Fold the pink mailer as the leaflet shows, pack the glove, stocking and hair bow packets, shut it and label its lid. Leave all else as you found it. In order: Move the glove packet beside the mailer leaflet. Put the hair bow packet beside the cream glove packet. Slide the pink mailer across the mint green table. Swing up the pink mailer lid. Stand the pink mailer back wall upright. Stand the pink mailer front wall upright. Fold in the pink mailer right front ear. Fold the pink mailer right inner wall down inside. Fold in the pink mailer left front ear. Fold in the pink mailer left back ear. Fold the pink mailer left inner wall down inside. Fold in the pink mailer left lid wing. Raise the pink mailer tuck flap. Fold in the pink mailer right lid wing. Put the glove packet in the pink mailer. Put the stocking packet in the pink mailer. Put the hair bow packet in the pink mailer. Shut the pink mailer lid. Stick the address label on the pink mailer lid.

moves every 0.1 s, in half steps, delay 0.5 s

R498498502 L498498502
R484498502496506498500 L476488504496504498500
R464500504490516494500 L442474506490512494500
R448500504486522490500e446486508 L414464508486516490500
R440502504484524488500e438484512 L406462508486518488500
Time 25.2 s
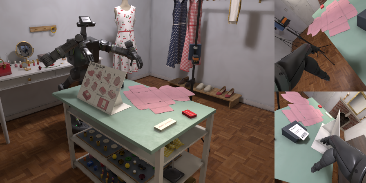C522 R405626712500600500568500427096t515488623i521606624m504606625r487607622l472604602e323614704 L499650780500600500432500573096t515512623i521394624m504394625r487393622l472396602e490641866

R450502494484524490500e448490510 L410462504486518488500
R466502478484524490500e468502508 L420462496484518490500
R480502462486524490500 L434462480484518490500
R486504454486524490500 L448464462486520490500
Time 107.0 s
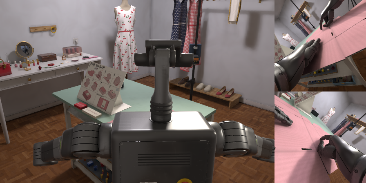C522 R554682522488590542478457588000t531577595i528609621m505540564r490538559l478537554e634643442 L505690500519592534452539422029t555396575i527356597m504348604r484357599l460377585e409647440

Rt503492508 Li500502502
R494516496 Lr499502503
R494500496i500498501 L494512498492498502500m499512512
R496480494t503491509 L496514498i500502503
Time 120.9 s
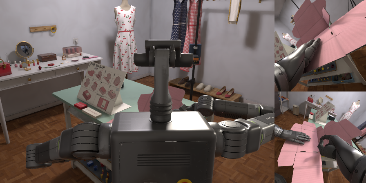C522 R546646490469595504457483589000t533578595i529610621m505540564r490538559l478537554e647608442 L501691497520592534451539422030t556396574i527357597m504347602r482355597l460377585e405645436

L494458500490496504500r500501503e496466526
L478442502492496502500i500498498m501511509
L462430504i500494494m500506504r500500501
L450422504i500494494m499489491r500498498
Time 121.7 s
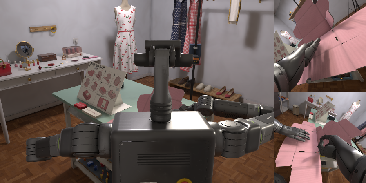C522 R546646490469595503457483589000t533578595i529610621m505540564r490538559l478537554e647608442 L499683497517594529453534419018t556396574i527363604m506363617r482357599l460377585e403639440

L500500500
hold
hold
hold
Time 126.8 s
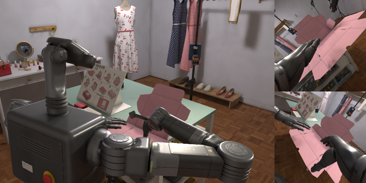C522 R511646474476595519510483598096t515488623i521606624m504606625r488604623l472600605e571608379 L468669510529595515417532455029t556396574i527357597m505347602r482355597l460377585e356628507

R584510504512516530500 L560528478500496500500
R584508506514516532500 L562528478502496500500
R582508506514518532500 L558528478500496500500
R582508506514518530500 L556528478500496500500e568538500
R580508506514516530500 L546526482500494500500e558532498
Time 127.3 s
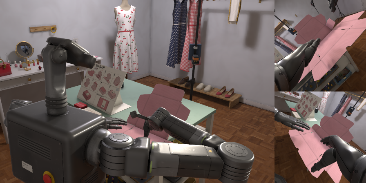C522 R513647474473594521512482598096t515489623i521605624m504605625r488605622l473601604e571609377 L469670509528595515417532455029t556396574i527357597m505347602r482355597l460377585e358629508

R582510506514516530500 L536524486e546528494
R578510506512518530500 L524524490e528524492
R574508508512516528500 L518524494e518518492
R570512516510514526500e496540502 L510528496e510518490
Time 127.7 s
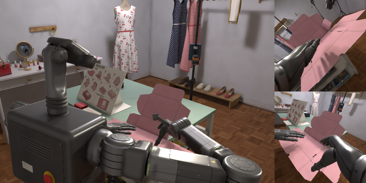C522 R530648476456584533528478593096t515490624i521604625m504604625r488605622l473600605e569609363 L482676505528595516418532452029t556396574i527357597m505347602r482355597l460377585e372640509

R568522524508514524500 L504532498e504516490
R558538540502510518500 L500534498e500516490
R546548558498504510500 L500530498e498514490
R538556570494500506500 L498530500e498514490
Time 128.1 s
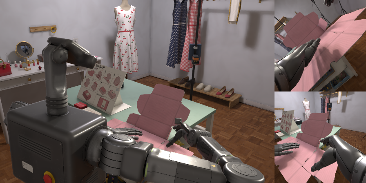C522 R546650478444569546543477587096t515490624i521604625m504604625r488605622l473600605e567609358 L490682502527595517419532450029t556396574i527357597m505347602r482355597l460377585e382645508

R534560574492500506500 L496532502m500500501r500501501e498512492
R500548570 L496530500r500501502e500508494
R454534564 Li500502503m500504506r500501502e502504498
R428522556 L496518500496498506500i500504506r501504506l500501501
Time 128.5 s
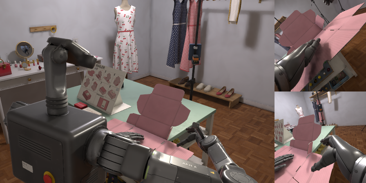C522 R561655483439557555555481581096t515490624i521604625m504604625r488605622l473600605e567618361 L492688501527595517419532450029t556396574i527357597m505347602r482355597l460377585e383649506

R422516552 Li500503505m500507508
R430510546 Li500504505m500507508r501504505
R436508540 Lt500501501l500502502
R444504526500502498500 Li500505505r501505505
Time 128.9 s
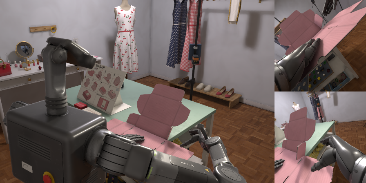C522 R566666497436556552555487582096t515490624i521604625m504604625r488605622l473600605e567629378 L492692501530593519420536451033t556396574i527353592m505342596r482352593l460376584e382651504

R448502514504504496500 L494520500492500510500i500505506m500507508r501505505
R456500496506506494500e510438528 L494520500m500508508r501505505
R454502486508506494500e506450518 Li501504504m500508508r500504504l501501501
R460506482508506492500 Li501505505m500508508r501505504l501500500
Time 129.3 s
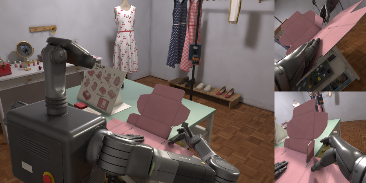C522 R551670508436556552555487582096t515490624i521604625m504604625r488605622l473600605e567628387 L492692501532593520421538451032t555396574i527354594m505343598r482352595l460376584e382652504

R468510484510506490500i502498501 Li501504503r501503503l500499499
R476520488512504490500t501500500i502497501 Li501505504m500506507r501503502
R486526492516500488500 Li501503502r501503502
R488526494510498490500t497499500i501497501 Li501504503m499508509r500502501
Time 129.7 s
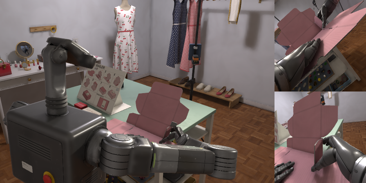C522 R541671511439556556558483580096t514490624i520606624m504604625r488605622l473600605e569618395 L492691502532592521421538451031t555396575i526356596m504345600r482354597l460378586e382652504

R490522498504498494500t491499499 Li501502500r500501500
R492518500t486497499 Li501502501r501500499
Rt484497498i500497501 Li501501499m500508509r501500498
Rt482496498 Li501502500m500509510r501500498
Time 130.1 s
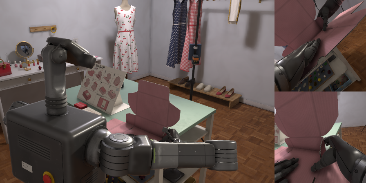C522 R536672508445555563560474575096t518490624i521605624m504604625r488605622l473600605e569615396 L492691502532592521421538451031t555396575i527356597m504346601r482355598l460377585e382652504

Rt481496498i499497501 Li501502500m500510511r501500498
Rt477496497 L496504502t501500500i501503502r500499497
Rt476496497 L496482502i500503503r500499496
Rt475497496 L494460508492500508500i500502504m500511512r500498495
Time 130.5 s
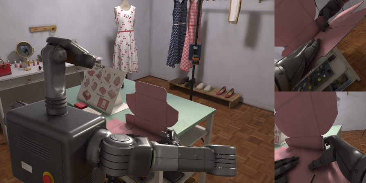C522 R536673508446553566559468574096t527492624i522605624m504604625r488605622l473600605e569618395 L492691501532592521421538451032t555396575i527355595m504345600r482354596l460377585e382652504

Rt473497496 L490444514492500506500t499500500i499500502r500500498e500458528
Rt472498496 L484436530486496500500i499500502m500505505r500502503e484448530
Rt471498495 L476432548476494496500i499501502m500496496r500501503
L470432560470492494500i499500501m500494494r500502504
